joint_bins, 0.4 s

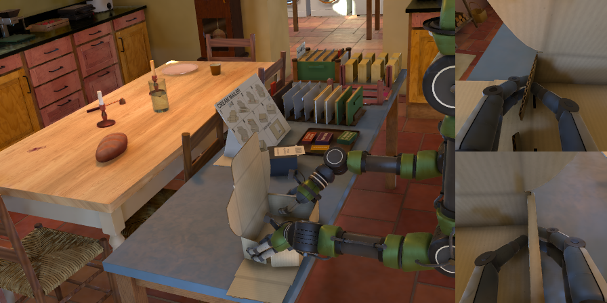R joints -3 -5 95 48 -56 53, 585 -129 32, 75 1 -66, 7 -99 7, 9, tips 0 -13 143, 12 14 147, -12 13 146. L joints -5 -9 96 56 -45 47, 581 125 40, 83 1 -56, 1 -100 0, 0, tips 0 5 145, 12 -8 147, -12 -10 147. Torso joints 625. Base. Camera 49 1240 915, 42 -81 -41, -90 -42 -11

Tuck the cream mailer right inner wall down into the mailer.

129 124 153 113 112 153 51 128 122 129 128 135 128 128 136 128 125 133 146 90 105 192 0 128 141 134 128 121 131 128 114 135 128 128 128 128
